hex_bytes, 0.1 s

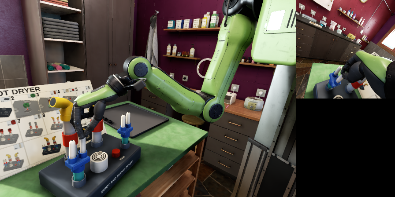R -151 225 380, -15 98 -14, -95 -18 -25, 0, tips 16 47 122, 25 54 126, 5 51 124, -10 42 57. Base. Camera 431, 2 30 96, 100 -7 0

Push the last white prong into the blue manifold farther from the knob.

800800800800800800FFF8017D080B80181B80080180D80D800800800800800800
